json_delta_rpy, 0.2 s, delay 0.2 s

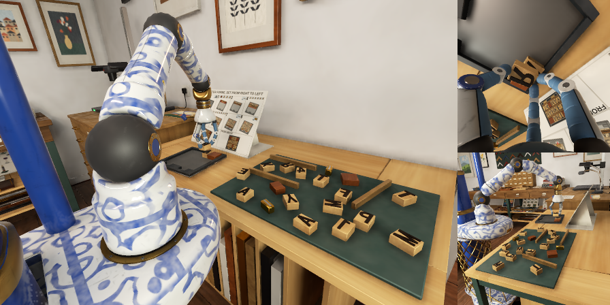R 496 369 75, 0 0 -100, 97 23 0, 35, tips 0 -49 146, 12 7 148, -12 7 148. Base. Camera -40 -371 372, 62 70 -36, 73 -68 -7

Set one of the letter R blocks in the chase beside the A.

{"arm": {"position": {"x": 1.3, "y": 7.4, "z": -3.8}, "rotation": {"roll": -0.2, "pitch": -0.2, "yaw": -0.7}, "grip": 0.15}}
